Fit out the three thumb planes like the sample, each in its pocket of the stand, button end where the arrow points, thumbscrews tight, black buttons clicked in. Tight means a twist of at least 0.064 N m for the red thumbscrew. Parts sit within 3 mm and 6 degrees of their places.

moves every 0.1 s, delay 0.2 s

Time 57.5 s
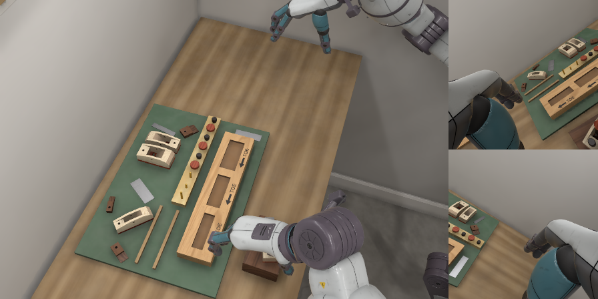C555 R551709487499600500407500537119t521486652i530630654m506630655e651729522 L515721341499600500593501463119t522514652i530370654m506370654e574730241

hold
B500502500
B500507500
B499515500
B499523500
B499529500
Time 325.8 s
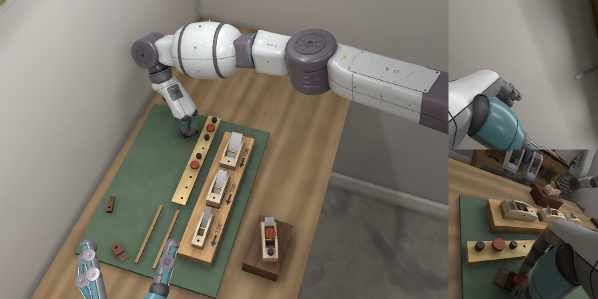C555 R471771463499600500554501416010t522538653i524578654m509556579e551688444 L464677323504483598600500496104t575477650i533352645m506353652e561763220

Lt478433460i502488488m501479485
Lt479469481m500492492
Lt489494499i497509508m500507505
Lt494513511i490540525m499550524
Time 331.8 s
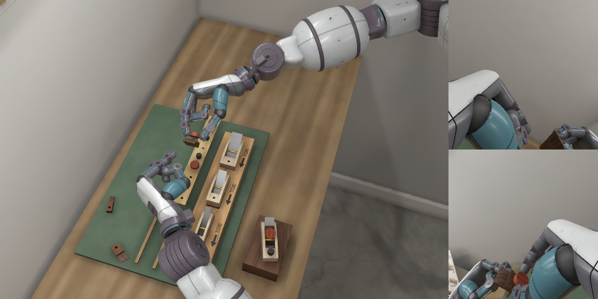C555 R483724423471542414405499531009t522538653i524579655m509556579e632681486 L469730407531509595595500469000t529445600i526439654m508446593e547769265

L500500500
hold
hold
L502496506
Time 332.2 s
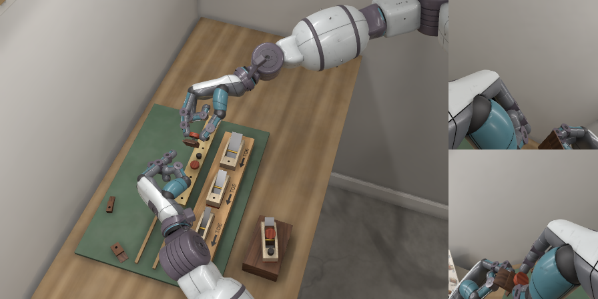C555 R483724423472542414405500531009t522538653i524579655m509556579e632681486 L469730407530509595595500470000t529445600i526439654m508446593e547769265

L504492513500499501500
L506489517e499499514
R500500501 L508489515e494497506
L512484503500499500500e498499498
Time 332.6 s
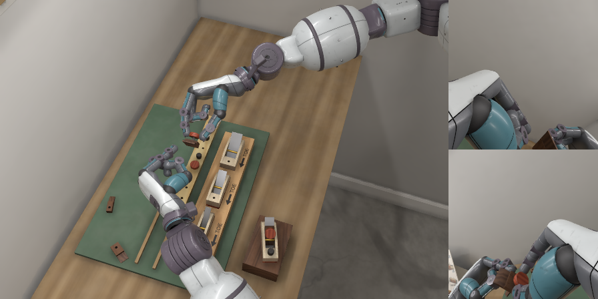C555 R483724423472542414405500531009t522538653i524579655m509556579e632681486 L470727411530509595595501470000t529445600i526439654m508446593e547769269

L518482490
L526485485
L532495488
L533509496
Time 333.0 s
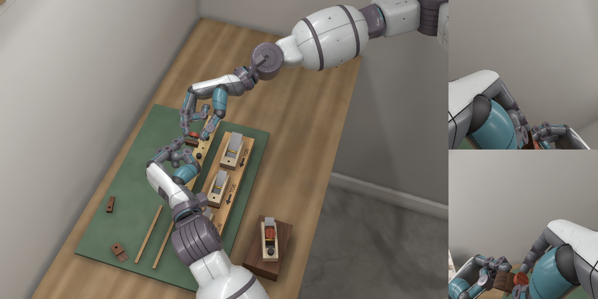C555 R483724423472542414405500531009t522538653i524579655m509556579e632681486 L477721409528510595596501471000t529445600i526439654m508446593e549770268

L528520503i500502499e520507489
L517529510e510503490
L504531513e503501495
L491529516i500502499e493498502
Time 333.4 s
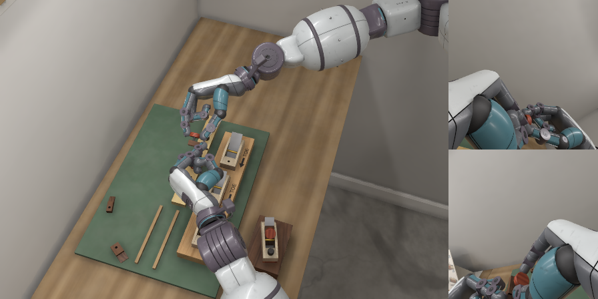C555 R483724423472542414405500531009t521538653i524579655m509556579e632681486 L489728410528510595596501471000t529445600i526442653m508446593e558773264

L480521516i500501500e483494506
L471510514
L467500509500500500500i500501500
L469486502i500498501
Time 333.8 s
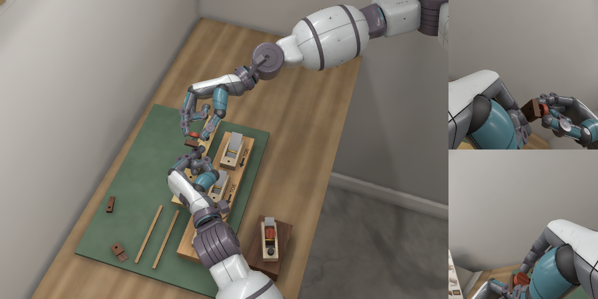C555 R483724423472542414405500531009t521538653i524579655m509556579e632681486 L482737416529509595596501471000t529445600i526442653m508446593e552771266

L475476495
L488470489
L501469486
L515475484
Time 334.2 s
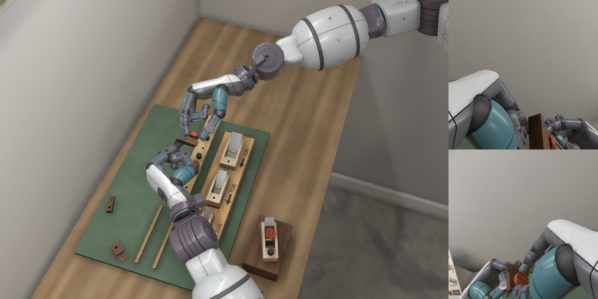C555 R483724423472542414405500531009t521538653i524579655m509556579e632681486 L472727414529509595596501471000t529446600i526440654m508446593e543767267

L524482484
L531494488
L533505494i499500500
L529518501
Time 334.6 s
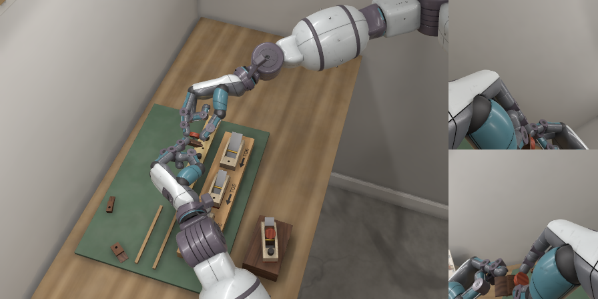C555 R483724423472542414405500531009t521538653i524579655m509556579e632681486 L480721408528509595596501471000t529446600i526440654m508446593e549770265

L520526507i499501500
L507531513
L495530516
L482523517i500501500
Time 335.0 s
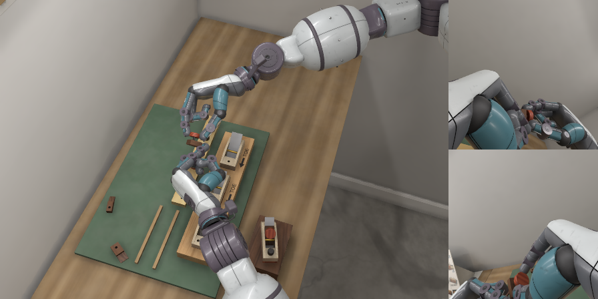C555 R483724423472542414405500531009t521538653i524579655m509556579e632681486 L489730411528509595596501471000t529446600i526441653m508446593e558773264

L472514515i500502500
L467501510i500501500
L468489504i499499500
Rt503512497 L475477497e475488501
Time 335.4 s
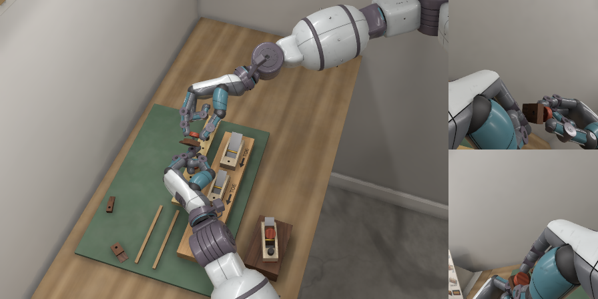C555 R483724423472542414405500531009t521538653i524579655m509556579e632681486 L479736417529509595596501471000t529446600i526443653m508446593e549770267

L484471491e483491498
L498469485i499498501
L511472483i499498501
L523481484
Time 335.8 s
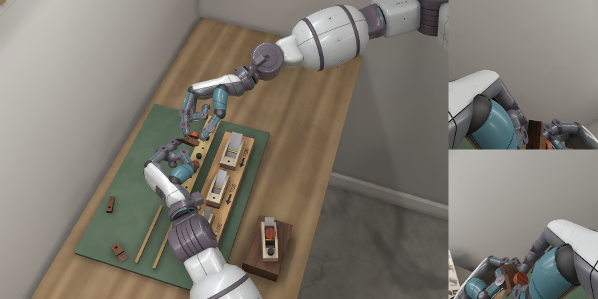C555 R483724423472542414405500531009t522538653i524579655m509556579e632681486 L472726414529509595596501471000t529445600i526439654m508446593e542766266

L530491487i500502499
L533504493i500503499
L530515499i500503499
L522525507
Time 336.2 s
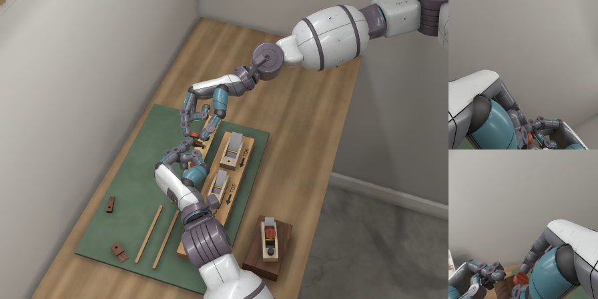C555 R483724423472542414405500531009t522538653i524579655m509556579e632681486 L483722408528509595596501471000t529446600i526440654m508446593e551770264

L511530512
L497530516
L485526517
L473515515
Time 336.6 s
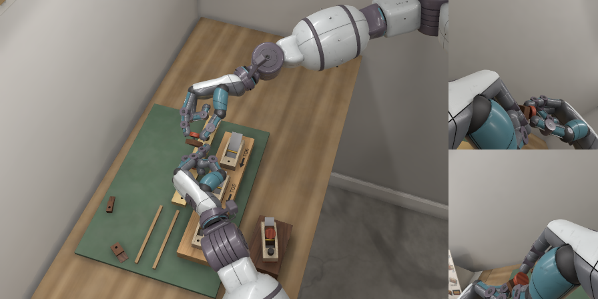C555 R483724423472542414405500531009t522538653i524579655m509556579e632681486 L488733412529509595596501471000t529446600i526441654m508446593e557773264

L468505511
L467490505
L473481499
L483472491
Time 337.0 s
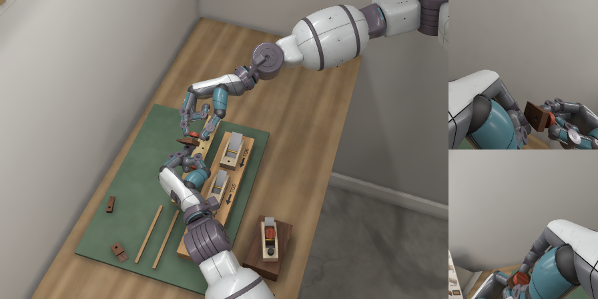C555 R483724423472542414405500531009t522538653i524579655m509556579e632681486 L475734417529509595596501471000t529446600i526441654m508446593e546768266

L495469486e491495495
L508471484
L520477484
L529490486
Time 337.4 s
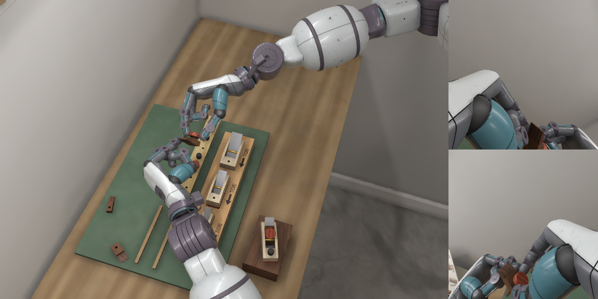C555 R483724423472542414405500531009t522538653i524579655m509556579e632681486 L473723412529509595596501471000t529446600i526440654m508446593e542766265

L533501491
L531514498
L525522505
L513529511
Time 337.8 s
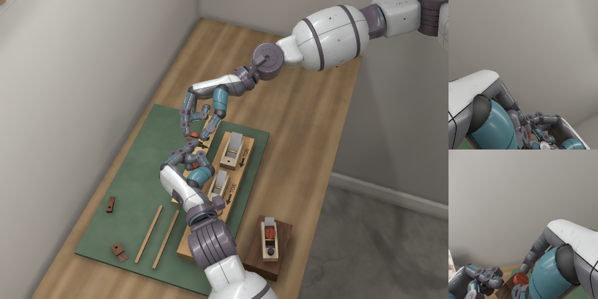C555 R483724423472542414405500531009t522538653i524579655m509556579e632681486 L487724409528509595596501471000t529446600i526440654m508446593e552771263

L500531515
L486527516
L476519516
L469506512
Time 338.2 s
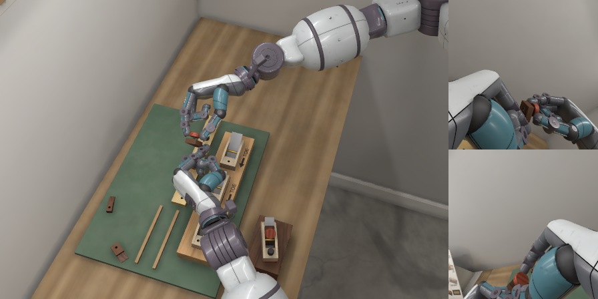C555 R483724423472542414405500531009t522538653i524579655m509556579e632681486 L487735414529509595596501471000t529446600i526441654m508446593e554772264

L467495507
L471482500
L479475494
L489476492i499500500
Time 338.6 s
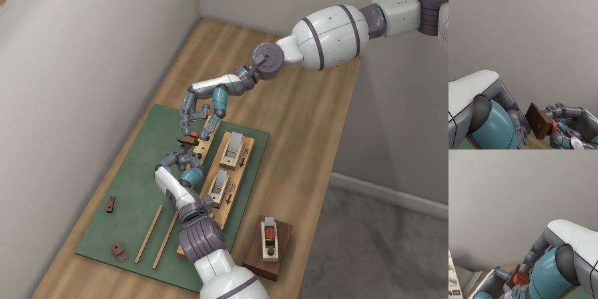C555 R483724423472542414405500531009t523538653i524579655m509556579e632681486 L473732417529509595596501471000t529446600i526441654m508446593e543767266

L497482492e493496496
L501488494e497498496
L502491496i500501500e499500498
L501496498e501501500
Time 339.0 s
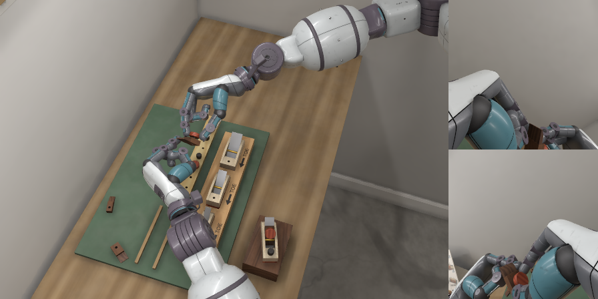C555 R483724423472542414405500531009t523538653i524579655m509556579e632681486 L472725414529509595596501471000t529446600i526440654m508446593e540765265

hold
Li500502499
L501500500
Li500503499
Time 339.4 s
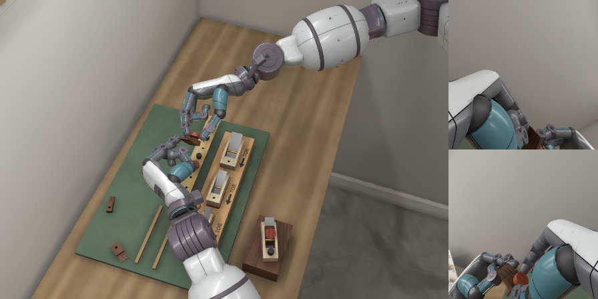C555 R483724423472542414405500531009t522538653i524579655m509556579e632681486 L472724413529509595596501471000t529445600i526440654m508446593e540765265

Li499500500
hold
L499501499i500503499
L498503496i500502499
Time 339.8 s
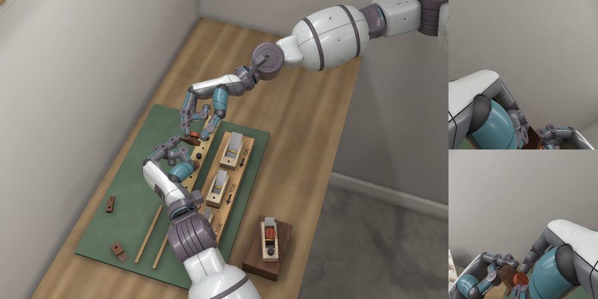C555 R483724423472542414405500531009t522538653i524579655m509556579e632681486 L472724413529509595596501471000t529445600i526439654m508446593e540765265

L496508491i501504498
L494513485
L492516477i500501500
R500500499501500500500 L489517468i499498501
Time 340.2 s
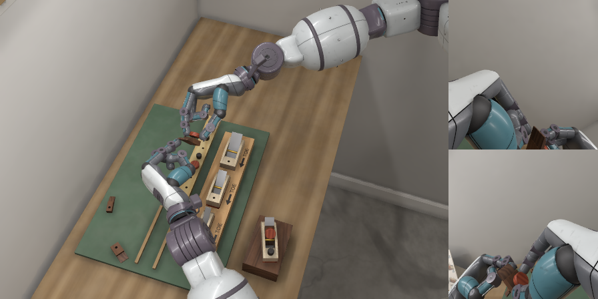C555 R483724423472542414405500531009t523538653i524579655m509556579e632681486 L471727410529509595596501471000t529445600i526443652m508446593e539764261

R501500500504499500500 L489511462i499498501
R503500502508499499500 L492500459501499500500
R505500504512498498500 L495484459503497500500
R507501505516497498500e499474503 L498471459503496499500
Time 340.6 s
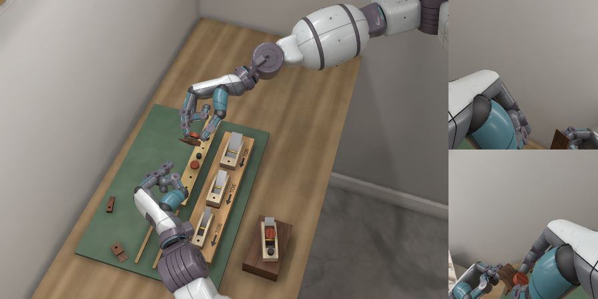C555 R483724423473547416405499530009t523538653i524579655m509556579e632678487 L466731396528509596596501472000t529446600i526441654m508446593e538761245

R508502506519497497500e498474502 L500463460503496499500
R508503507519496497500e498473502 L501460459504496500500
R507503506519496496500e496475501 L500461458504496500500
R506504505519496496500t500512497i501486496e494479500 L500463457505496499500
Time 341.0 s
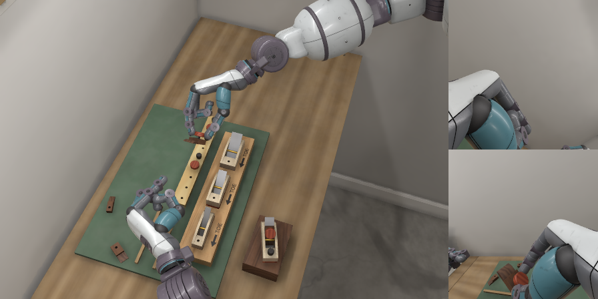C555 R487726426477566428404495526009t523538653i524579655m509556579e632667488 L466717379522504597598502478000t529446600i526441654m508446593e544761235

R506502505520496496500 L500461456505496499500
R507504506520495495500 L500464455505496499500
R507504505519495495500 L500464455505496500500
R506504505519495495500 L500465456505496499500
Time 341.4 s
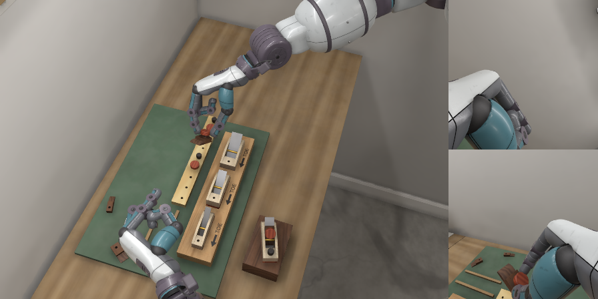C555 R490729429485584448402494519009t522538653i523578654m509556579e630660488 L466702360516498599599502484000t529446600i526441654m508446593e548759225

R507506504519495495500 L500466455506496499500
R507506504518494494500e489489499 L500466453506495499500
R507506505518494494500e487488498 L500469453506496499500
R506506504518494494500e486489498 L500472453506496499500
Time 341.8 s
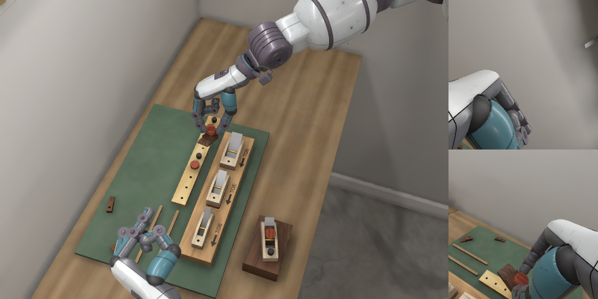C555 R493732432496596473400498509009t522538653i523578654m509556579e627656487 L466686339508490599600501492000t529446600i526441654m508446593e553757215

R506506503518495494500e484490497 L499475460506497500500
R507508504518495493500 L500484471504497499500
R506507505518495493500 L499490484
R506508504518494492500 L500496494
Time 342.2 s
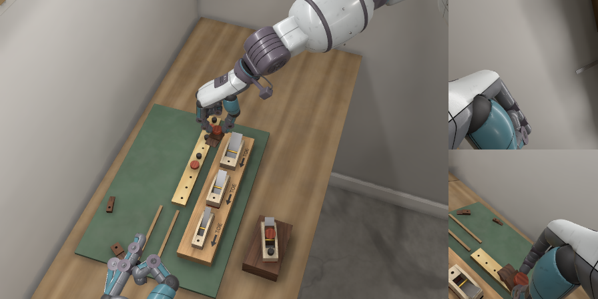C555 R497735435505600499400505503009t522538653i523578654m509556579e621652487 L466676324504483599600501497000t529446600i526441654m508446593e558753205

R506509504518494492500
R506509504518494492500e476489494
R507510504517495491500
R507510503517495491500
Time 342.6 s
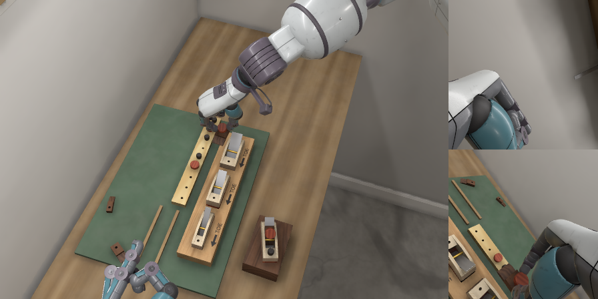C555 R499738438513597521401514498009t522538653i523578654m509556579e613649485 L466676323504483599600501497000t529446600i526441654m508446593e559753204

R507510503517495491500
R507511504517495491500
R507512504517495490500e470493489
R507513504516495490500e470493488
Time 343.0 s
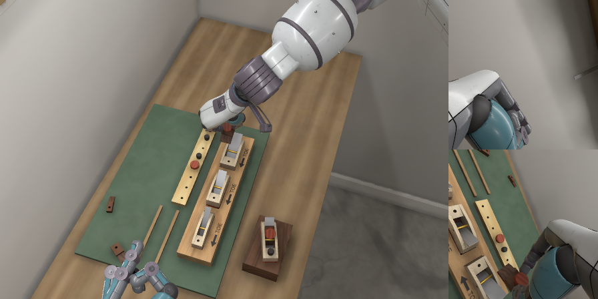C555 R503742441523585547404528496009t522538653i523578654m509556579e603647482 L466676323504483599600501497000t529446600i526441654m508446593e559753205

R506514503514496491500
R505517502511497493500
R503517502508498496500
R501513501504499498500
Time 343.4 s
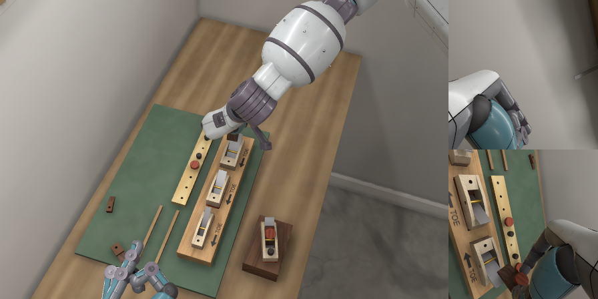C555 R505747443529573562408539497009t522538653i523578654m509556579e592646477 L466676323504483599600501497000t529446600i526441654m508446593e559753204

R501509500501500499500
hold
hold
R500500500
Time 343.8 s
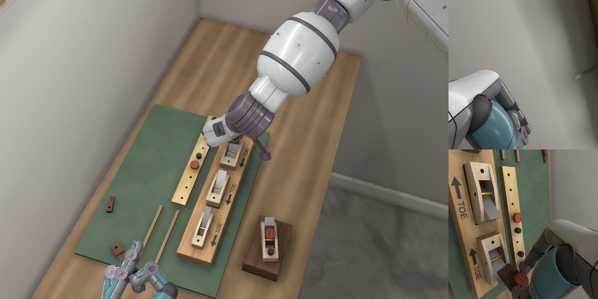C555 R506751444530570564409541498009t522538653i523578654m509556579e589647476 L466676323504483599600501497000t529446600i526441654m508446593e559752204

hold
R500502500499500499500
R499503500498499497500
R498505499496499496500
R498505499
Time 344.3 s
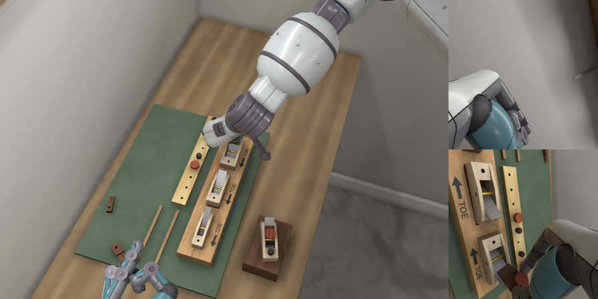C555 R506752444531571564409542497009t522538653i523578654m509556579e589648476 L466676323504483599600501497000t529446600i526441654m508446593e559752204

R500505500t499512496
R500504500
R499502501
R498500501e497497498
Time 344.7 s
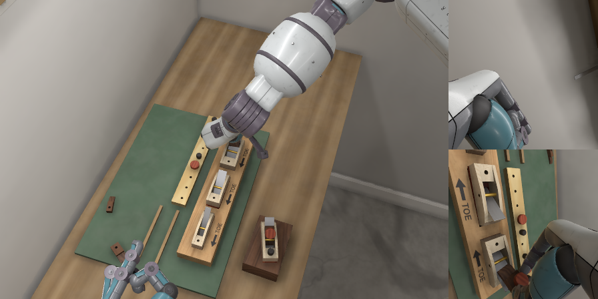C555 R505754443532572562410544496009t521538653i523578654m509556579e589649476 L466676323504483599600501497000t529446600i526441654m508446593e559752204

R498500500
R500501499501500503500
R503501499502500506500
R505502499503500509500 L500500500
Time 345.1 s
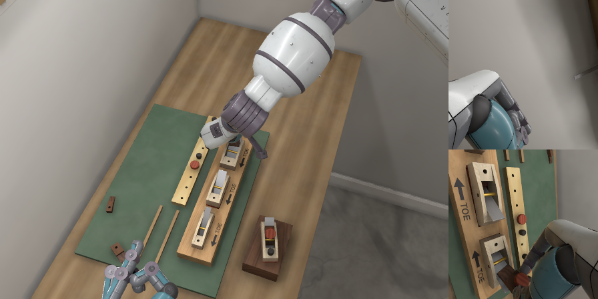C555 R505754443531572563409542496009t520538652i523578654m509556579e588648476 L466676323504483599600501497000t529446600i526441654m508446593e559752204

R506502498503500509500t502512497e512512507
R506504497502499508500e513516507
R505503498502499506500e511516506
R502502499e506510503
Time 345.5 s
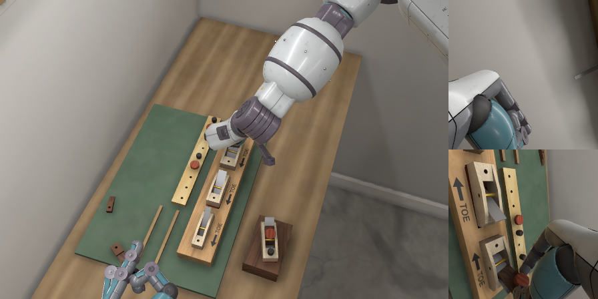C555 R507755443523573565405532497010t521537652i523578654m509556579e593652479 L466676323504483599600501496000t529446600i526441654m508446593e559753204

R501503498501500501500
R499503498
R499505497
R499505497
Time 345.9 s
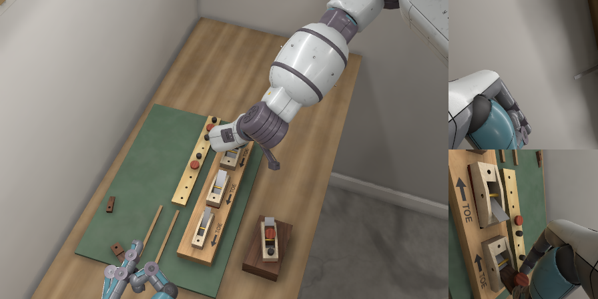C555 R507756442520572566404529498010t521537652i523578654m509556579e594655479 L466676323504483599600501497000t529446600i526441654m508446593e559752204

R499504496
R499504496
R499504497
R499503497
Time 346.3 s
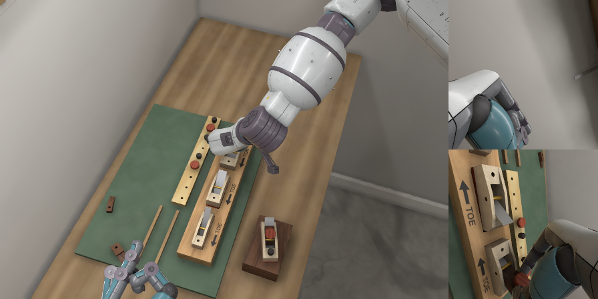C555 R506758441520572566404529498010t521537652i523578654m509556579e592657478 L466676323504483599600501497000t529446600i526441654m508446593e559753204

R499503497
R499503497
R499503498
R499503497
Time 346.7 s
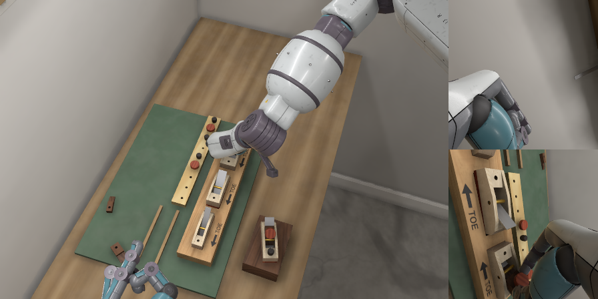C555 R506759440520572566404529498010t521537653i523578654m509556579e591657478 L466676323504483599600501497000t529446600i526441654m508446593e559753204

R499503497
R499503498
R500500500
hold
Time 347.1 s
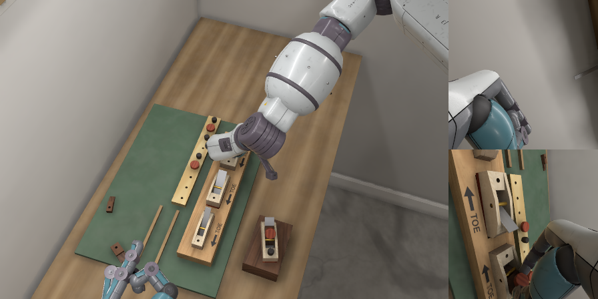C555 R506760439520572566404529498010t521537653i523578654m509556579e590658477 L466676323504483599600501496000t529446600i526441654m508446593e559753204

hold
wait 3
Rt502516496i503485495
R500501501t503524493i504477492
R501502502500501501500t503525492i504476491
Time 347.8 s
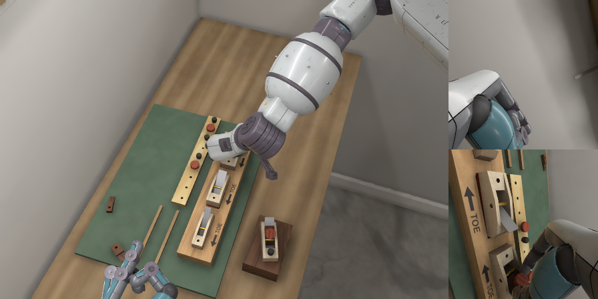C555 R506760439520572566404529498009t522537653i524578654m509556579e590658478 L466676323504483599600501497000t529446600i526441654m508446593e559753204

R501503502501505504500t503525492
R501503501502509508500i504476491
R500503501503511510500
R500502501504511511500
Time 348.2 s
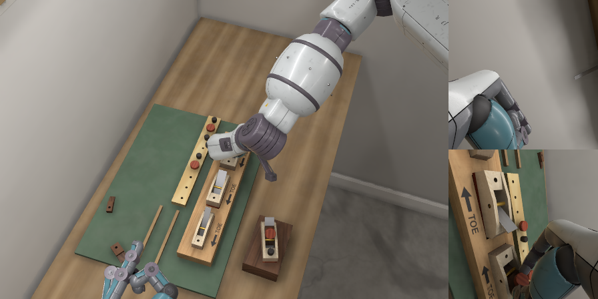C555 R506760439520573565403524504009t521538653i524577654m509556579e590660477 L466676323504483599600501497000t529446600i526441654m508446593e559753204

R500502502504511511500
R501502502504511510500
R501502502504510508500
R500502502503508507500
